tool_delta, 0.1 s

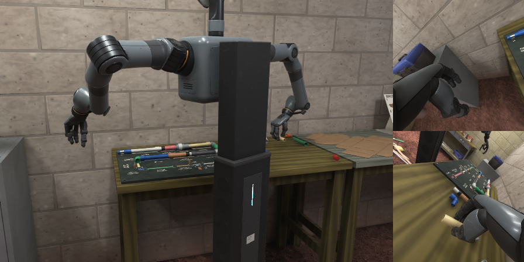R 473 467 1837, 1 100 0, -91 1 -41, 13, tips 16 30 123, 24 58 126, 6 60 124, -13 42 57. L -488 359 1334, -1 100 -1, 73 0 -68, 56, tips 16 -11 123, 27 -83 124, 6 -83 124, -13 -40 67. Base. Camera 543, 0 23 97, 100 0 0

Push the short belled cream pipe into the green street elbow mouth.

R494538492499501482487t505532487i498480492m500487494r500499500 L501500500500500500501t500500500i500500500m500500500r500500500
